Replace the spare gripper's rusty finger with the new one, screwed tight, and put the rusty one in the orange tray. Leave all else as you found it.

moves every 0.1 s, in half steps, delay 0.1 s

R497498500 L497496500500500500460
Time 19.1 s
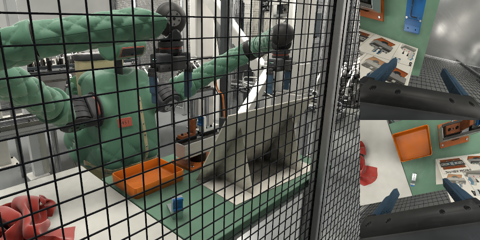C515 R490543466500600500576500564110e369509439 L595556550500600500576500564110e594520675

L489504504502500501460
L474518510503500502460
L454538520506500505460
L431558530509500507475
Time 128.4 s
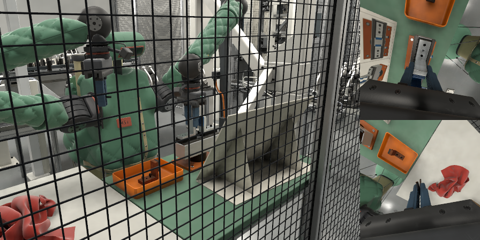C515 R442545461500600500495500400004e324530444 L507581524501600501436500576030e562470623

hold
hold
hold
L501488506
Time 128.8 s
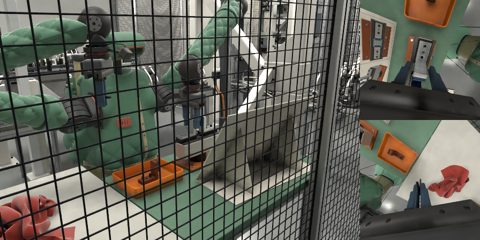C515 R442545461500600500495500400004e324530444 L507582524501600502436500576046e562470622

L500478503
L497462500497504500500
L494448498500510500500e498498509
L486446489500528500500e505504491
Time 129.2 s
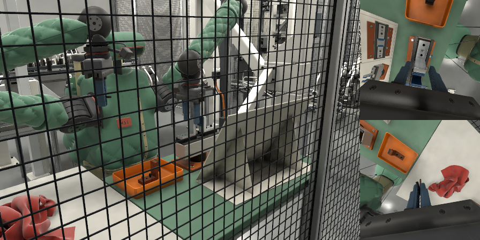C515 R442545461500600500495500400004e324529444 L507576524501600500437501578046e562470625

L471456475500556500500e518518461
L458472465502578501500e527530435
L453480459502592501500e528538421
L450482456502598501476e528544415
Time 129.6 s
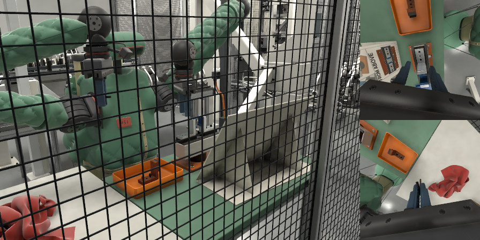C515 R442545461500600500495500400004e324529444 L500568518501600501478500598046e564472619

L449482458500600503500e524546413
L449490461500598503500e520546412
L451502459499600502500e518552405
L452520461500598500500e516558401
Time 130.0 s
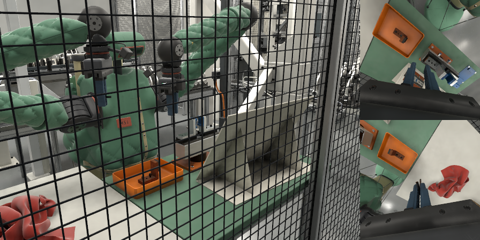C515 R442545461500600500495500400004e324529444 L489566508501600501551499586022e569481603

L453532459502600501500e513566399
L451548459500600503500e509572396
L451562459499600502500e506580394
L452570461499598502500e502582396
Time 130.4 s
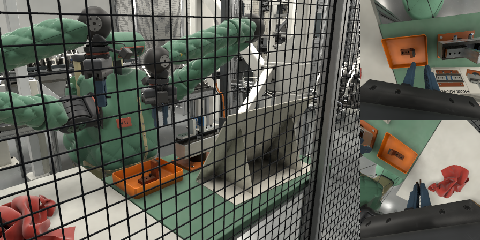C515 R442545461500600500495500400004e324529444 L478575498500600501596499527022e571493582

L454576462499598502500e497588399
L452578461499600502500e492590403
L455576463500596500500e487590409
L460562469498582499500e485576425
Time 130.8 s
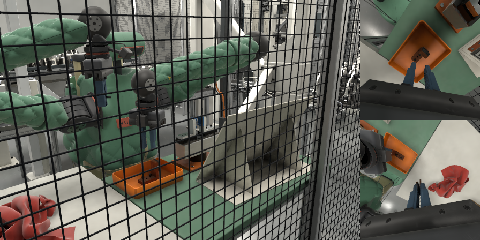C515 R442545461500600500495500400004e324529444 L468592489500600501589500454022e570511561

L473542479497558500500e489556449
L485522491499532502500e495534471
L494508498499514502500
L499502502500504500500
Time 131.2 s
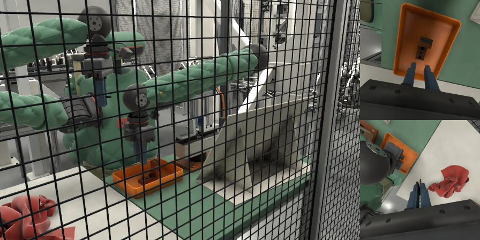C515 R442545461500600500495500400004e324529444 L463600484500600500566500425022e568522550

hold
hold
hold
hold
L502518504
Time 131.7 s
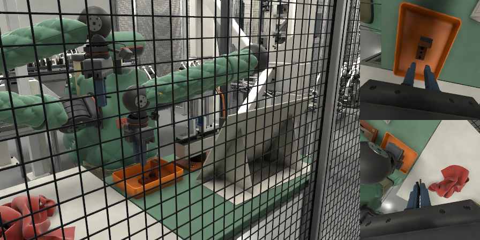C515 R442545461500600500495500400004e324529444 L463601484500600500565500424022e568522549

L502542507497502500500
L502556504
L500558503500500500500e497534480
L500540503
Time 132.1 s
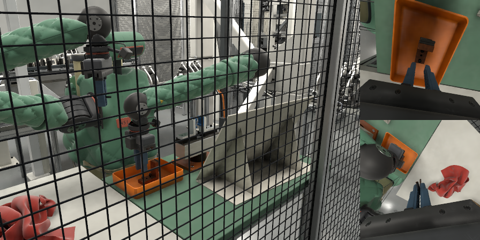C515 R442545461500600500495500400004e324529444 L463609484500600499565499424022e569527548

L498520503
L499508504
hold
hold
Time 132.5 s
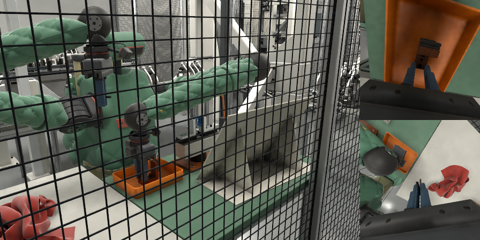C515 R442545461501600500495500400004e324529444 L463615485500600500565500424022e568529546

L499496502500500500478
hold
hold
hold
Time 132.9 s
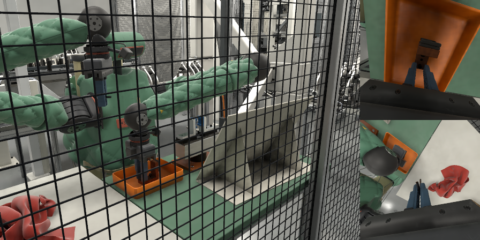C515 R442545461500600500495500400004e324529444 L463615484500600500565500424010e568529546

hold
hold
L500492503
L500482503
L500464503
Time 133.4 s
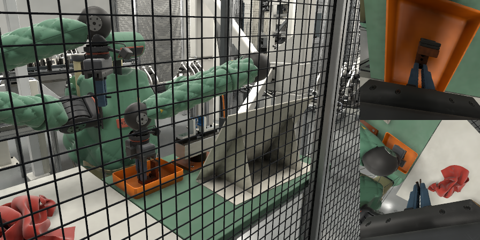C515 R442545461500600500495500400004e324529444 L463614485500600500565500424009e568529546

L502446504
L508430509e507474520
L517416518e511466531
L528406529e520464546
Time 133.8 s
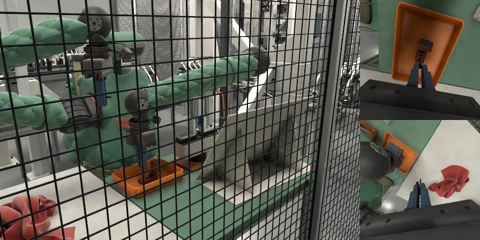C515 R442545461500600500495500400004e324529444 L464602485500600500565500424009e569524550

L539396538e528464559
L542394540e530466563
L544394541e527466564
L545402543e525472562
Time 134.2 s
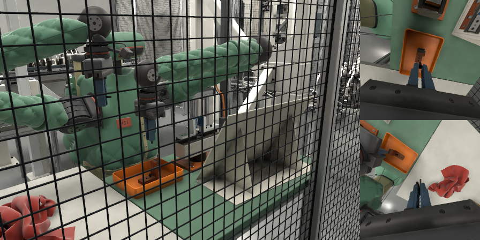C515 R442545461500600500495500400004e324529444 L472580493500600499565499424009e575515563

L547412547e530480566
L557442554e539496568
L566472561e548512575
L571506568e553530576
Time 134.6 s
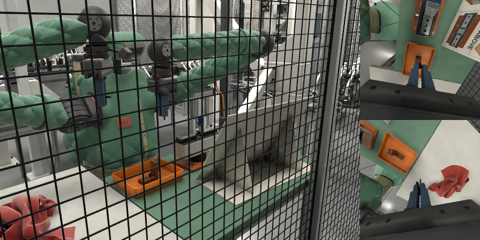C515 R442545461501600500495500400004e324529444 L484565504500600499565499424009e582509580

L570528567e554540574
L551542549e541540549
L529548528e527536521
L510540510e513526500
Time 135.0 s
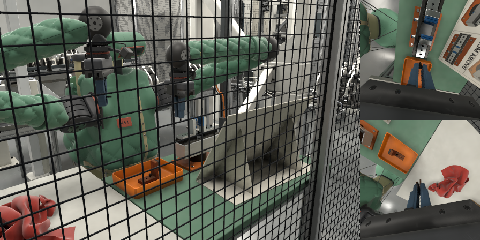C515 R442545461500600500495500400004e324529444 L497572515500600499565500424009e592516596

L500526503
L499512504
L501504506
hold
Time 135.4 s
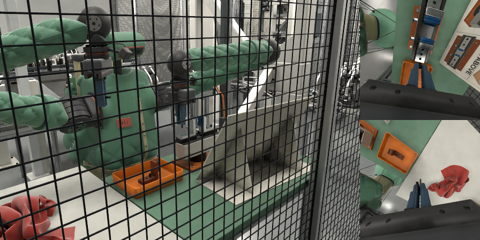C515 R442545461501600500495500400004e323530444 L497577516500600500565500424009e594519596

L500498503
hold
hold
L499518502
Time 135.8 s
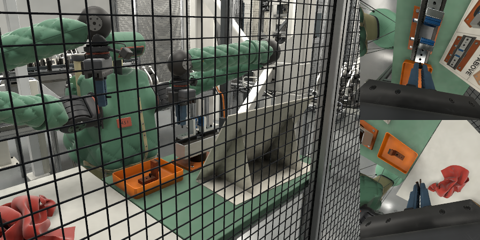C515 R442545461500600500495500400004e324529444 L497577516500600500565500424009e594519596

L499536502500502500500
L499540502
L500530503
L500520503
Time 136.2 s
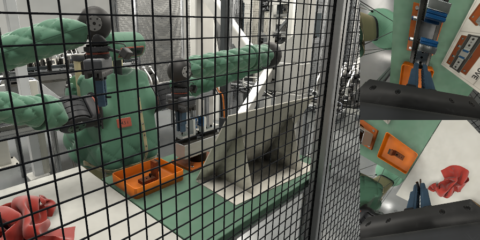C515 R442545461500600500495500400004e324529444 L497584516500600500564500423009e595522594

L500512503e502508494
L500506503
hold
hold
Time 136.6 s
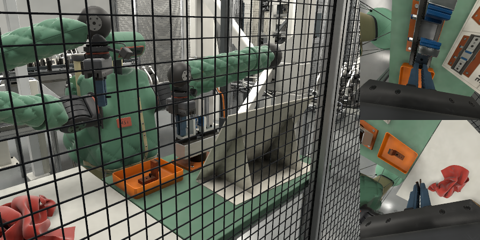C515 R442545461501600500495500400004e324529444 L497587516500600500564500423009e595523594

hold
L500496503499500502513
hold
L500496503500500500500
hold
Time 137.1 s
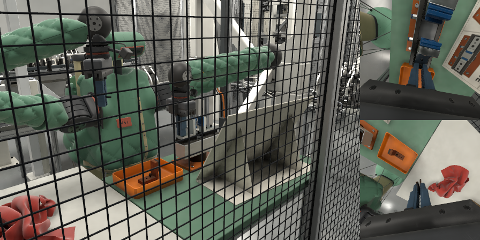C515 R442545461500600500495500400004e324529444 L497587516499600500564500423012e595524594

L499496502
L500484503
L500468503
L496452499
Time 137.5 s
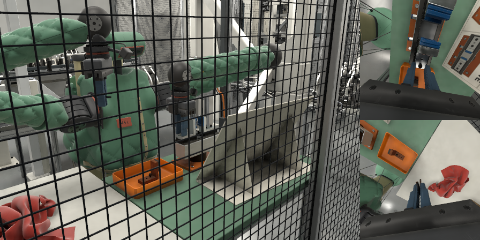C515 R442545461500600500495500400004e324529444 L497586516500600500564500423022e595523594

L488450493
L468478476e476482459
L450514456e466492426
L434546439e458510397
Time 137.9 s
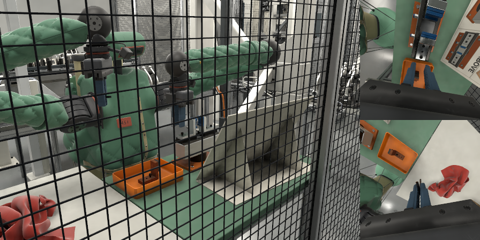C515 R442545461500600500495500400004e323529444 L494578513500600500564500423022e592519591

L424566431e451522384
L420572430e445528382
L422570434e444532389
L439552451e454528416
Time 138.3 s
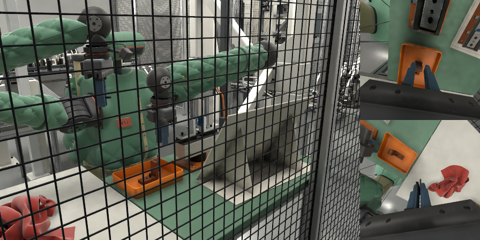C515 R442545461500600500495500400004e324529444 L478591498500600501564501423022e581521568

L459536468
L483514487
L495502496
hold
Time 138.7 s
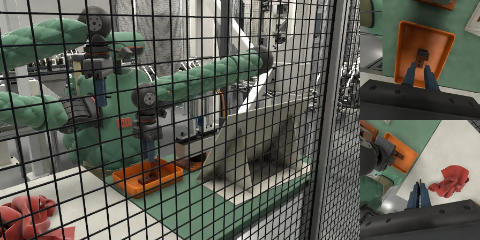C515 R442545461501600500495500400004e324529444 L468600490500600501564500423022e574524556

hold
hold
L500518503500498500500
L502540501500496500500
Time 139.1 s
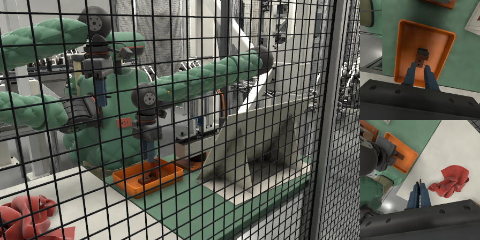C515 R442545461500600500495500400004e324529444 L468600489500600500564500423022e574524555

L502558501
L502560501498498499500e499534479
L500546503e498524483
L498524503e499518489
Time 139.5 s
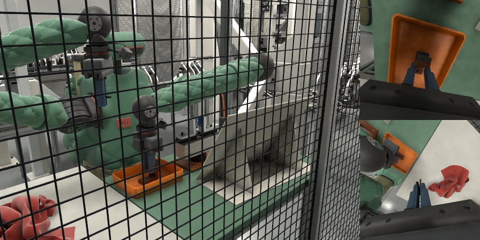C515 R442545461500600500495500400004e324529444 L469612489500600500566500425022e574530552

L499508504e498512493
L500500503
hold
L500498503500500500478
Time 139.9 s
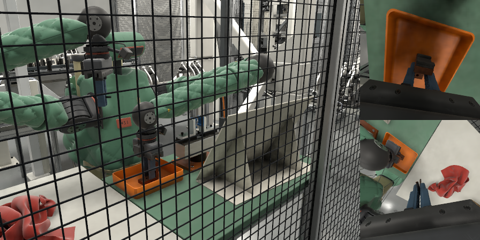C515 R442545461500600500495500400004e324529444 L469615489500600500566500425022e574531552

hold
hold
hold
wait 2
L499490502
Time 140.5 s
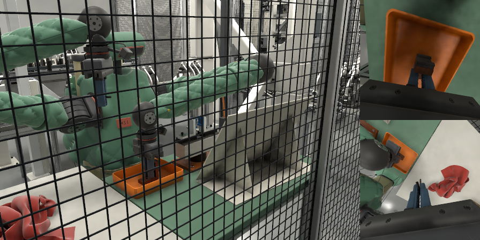C515 R442545461500600500495500400004e324529444 L469616489500600500566500425009e574531551

L499480502
L500458503
L502438504
L505416506e503470520
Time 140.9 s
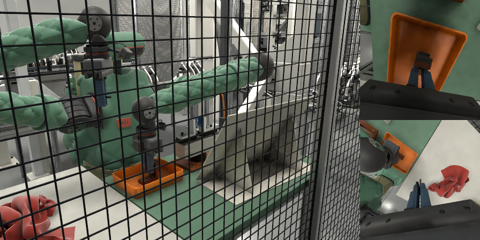C515 R442545461500600500495500400004e324529444 L469609489500600500566500425009e574529552

L510400510e502456530
L513386515e505454536
L518378519e508456542
L526388528e513462548
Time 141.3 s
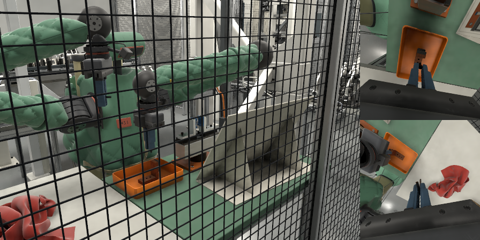C515 R442545461500600500495500400004e324529444 L471587491500600500566499425009e575519560

L539406538e523472556
L552430550e535488565
L564454562502502501500e547504574
L579478574e557518590
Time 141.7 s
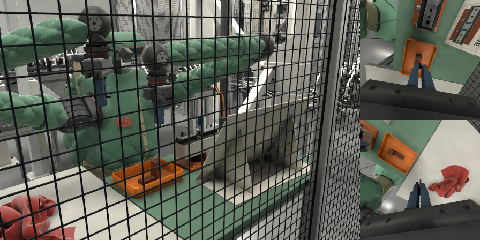C515 R442545461501600500495500400004e324529444 L480569500500600499566500425009e580512573

L589496581e563528602
L588508583e560538602
L578514576e552540593
L547524547e531534552
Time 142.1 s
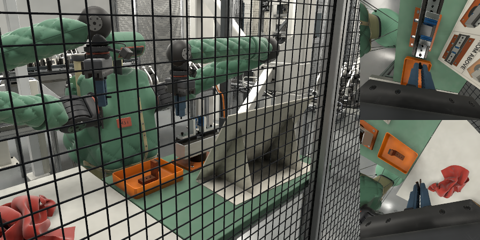C515 R442545461500600500495500400004e324529444 L499569517499600500565500424009e593517597

L519530517e515526514
L503522502
L499508502
hold
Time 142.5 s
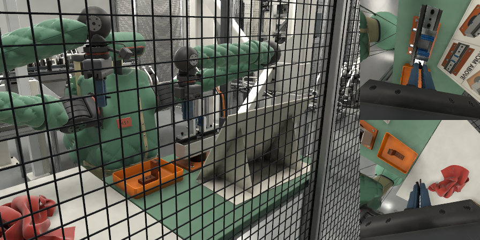C515 R442545461501600500495500400004e323530444 L503574520500600500565500424009e597521604

hold
hold
hold
hold
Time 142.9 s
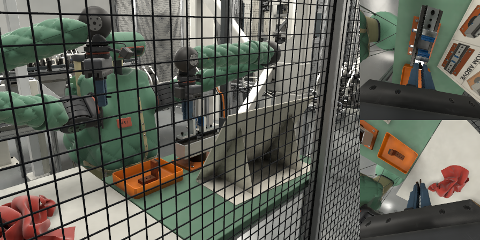C515 R442545461500600500495500400004e324530444 L503574521500600500565500424009e597521604

hold
L502512501498502499500
L502528501
L502540501
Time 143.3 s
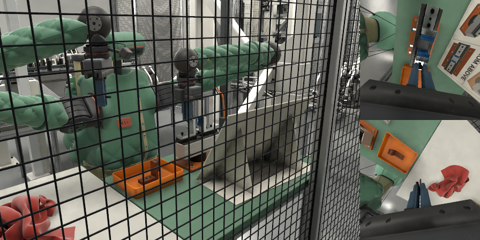C515 R442545461501600500495500400004e324530444 L503577521500600500565500424009e597522604

L499544502
L499536502
L500524503e503514492
L499516504e504508495
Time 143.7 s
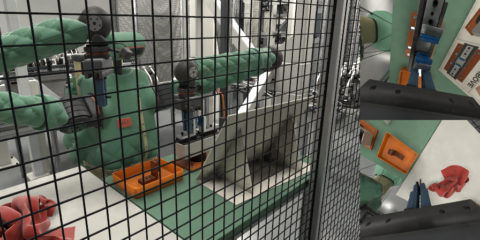C515 R442545461500600500495500400004e324530444 L503585520500600500565500424009e599527602

L498510506
L499504504
hold
hold
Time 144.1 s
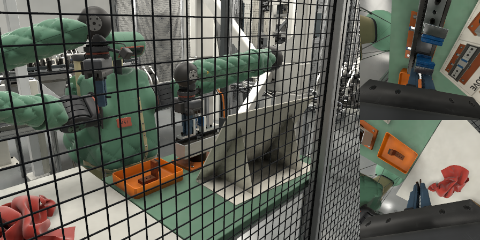C515 R442545461500600500495500400004e323529444 L503588521500600500565499424009e599527601

L500498503500500500513
hold
hold
hold
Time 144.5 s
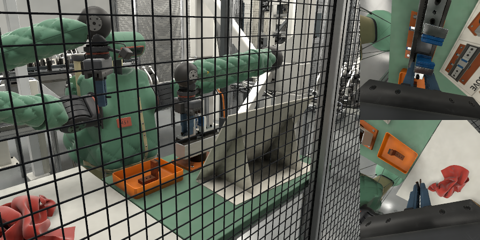C515 R442545461500600500495500400004e324529444 L503588521500600500565499424022e599527601

L500494503
L500484503
R502496507 L500472503
R514498518500492500500 L499450502
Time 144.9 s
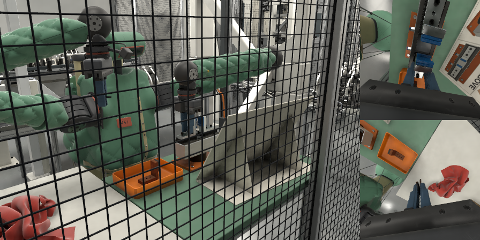C515 R442545461500600500495500400004e324529444 L503586521500600500565500424022e599527602

R530500533500482500500 L500428503e489474507
R557500557500470500500e562466485 L500410503e487464510
R577502577500458500500e586454480 L502400507e487462513
R584502590498452499500e601452480 L514406518e493470525
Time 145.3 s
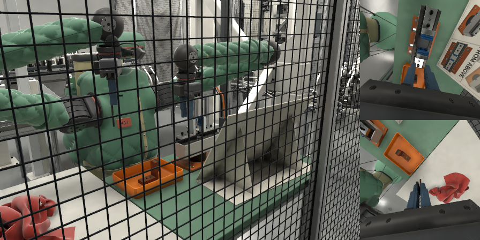C515 R451546470500600500512500401004e331525443 L503570521500600500565499424022e597520604

R589504591500450500500e610458482 L528422532e503486542
R586504589501452498500e615462485 L548456555e516512571
R589504591501450498500e621464487 L569486578e531536600
R589502591501450498500e627468492 L582504591e535552618
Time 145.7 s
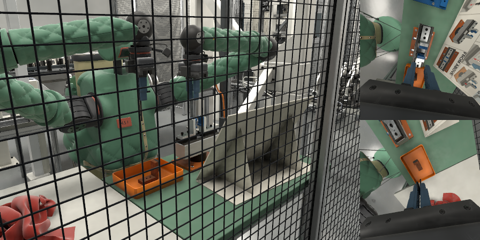C515 R469547489500600500547500412004e353514440 L511556529500600499564499424022e597516615

R590504592500450500500e634474497 L586510594e530558624
R587504587501450498500e631480500 L583510592e522562626
R582506584501452498500e632486506 L580510592e515564628
R568516573501460498500e613498504 L579510591e507566625
